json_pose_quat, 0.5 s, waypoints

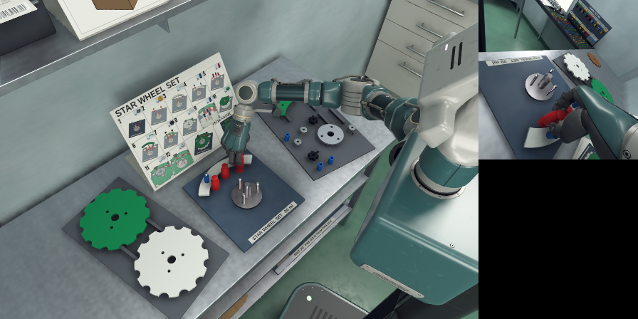R 522 -188 853, -1 0 -100, -17 99 0, 21, tips 15 28 124, 24 64 125, 6 64 124, -10 43 56, -22 42 51. Base. Camera 147 420 1812, 31 -51 -80, -85 -53 1
{"arm": {"position": [0.522, -0.188, 0.853], "rotation": [0.003, 0.084, -0.996, -0.002], "gripper": 0.021, "thumb": [0.015, 0.028, 0.124], "index": [0.024, 0.064, 0.125], "middle": [0.006, 0.064, 0.124], "ring": [-0.010, 0.043, 0.056], "little": [-0.022, 0.042, 0.051]}, "base": [0.000, 0.000, 0.000]}

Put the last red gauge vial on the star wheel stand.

{"arm": {"position": [0.521, -0.188, 0.842], "rotation": [-0.002, 0.085, -0.996, -0.001], "gripper": 0.005, "thumb": [0.016, 0.036, 0.122], "index": [0.023, 0.058, 0.123], "middle": [0.006, 0.062, 0.124], "ring": [-0.010, 0.043, 0.055]}}
